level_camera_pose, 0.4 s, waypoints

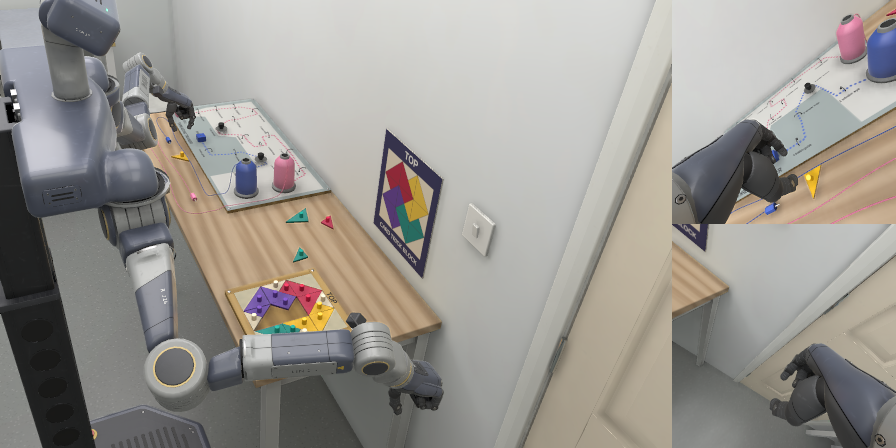R 209 950 769, 0 100 0, 90 0 45, 18, tips 15 24 125, 15 70 126, 7 43 74, -10 40 66, -22 39 60. L -421 975 1848, 0 100 0, -88 0 -47, 18, tips 15 -24 124, 15 -70 126, 6 -43 74, -10 -40 66, -22 -39 59. Base. Camera 1094, 4 58 81, 100 -8 0
R552738442500600500590500545018t500500500i500500500m500500500r500500500l500500500 L395744712500600500412500453018t500500500i500500500m500500500r500500500l500500500 B500500500

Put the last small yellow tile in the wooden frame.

Rl501500499 L393761714500600500411500454017i500501500l500501499
